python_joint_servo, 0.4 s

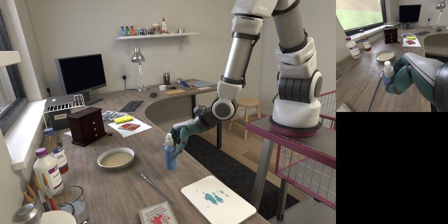R joints -15 31 -18 141 47 -37 50, 766 -204 867, 59 6 -80, 11 -99 0, 35, tips 15 21 124, 21 71 125, 4 71 125, -12 65 122. Camera 1021 366 1224, -39 -86 -32, -90 43 -7
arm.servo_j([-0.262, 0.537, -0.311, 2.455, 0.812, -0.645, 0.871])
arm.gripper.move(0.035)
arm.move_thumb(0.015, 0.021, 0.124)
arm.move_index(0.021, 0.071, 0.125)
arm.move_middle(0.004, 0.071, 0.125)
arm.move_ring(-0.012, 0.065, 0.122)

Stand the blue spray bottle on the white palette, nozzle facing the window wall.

arm.servo_j([-0.060, 0.492, -0.193, 2.507, 0.209, -0.706, 0.959])
arm.gripper.move(0.020)
arm.move_thumb(0.016, 0.037, 0.121)
arm.move_index(0.020, 0.060, 0.122)
arm.move_middle(0.004, 0.065, 0.123)
arm.move_ring(-0.012, 0.066, 0.122)
